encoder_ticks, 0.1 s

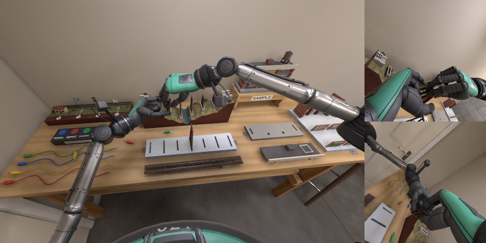R joints 70 48 -70 107 102 -43 -46, 468 -2 1123, 26 33 -91, 2 94 35, 0, tips 15 39 124, 23 54 125, 6 54 125, -10 43 56, -22 42 51. L joints 4 13 -11 110 79 -42 30, 471 8 1111, 0 -100 -3, -100 0 -1, 33, tips 14 -13 125, 15 -80 126, 7 -43 73, -10 -40 64, -22 -40 56. Torso joints 379. Base. Head -6 46. Camera 88 -8 1437, 68 -7 -73, -10 -99 0
2839,2591,1248,3260,3213,1563,1528,0,15,39,124,23,54,125,6,54,125,-10,43,56,-22,42,51,2088,2196,1922,3300,2949,1570,2385,33,14,-13,125,15,-80,126,7,-43,73,-10,-40,64,-22,-40,56,379,0,0,2048,1981,2571

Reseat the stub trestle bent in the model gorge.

2839,2591,1248,3260,3213,1562,1528,0,16,47,121,22,49,123,6,50,123,-10,42,56,-21,41,52,2087,2200,1928,3301,2957,1566,2383,34,14,-14,125,15,-80,126,7,-44,74,-10,-41,66,-22,-40,57,379,0,0,2048,1982,2571
